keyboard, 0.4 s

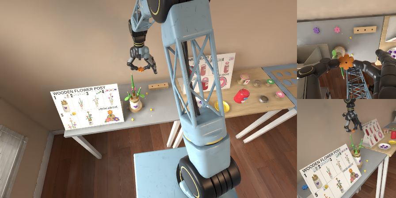R -50 664 711, 2 100 -4, 100 -1 5, 35, tips 0 -31 158, 30 94 176, 0 27 160, -30 95 176. Base. Camera 980, 0 82 58, 100 0 0

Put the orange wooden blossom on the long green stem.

> a49 r15 s22 k2 q5 l1 x15 middle 0 2 1 ring 0 -1 1
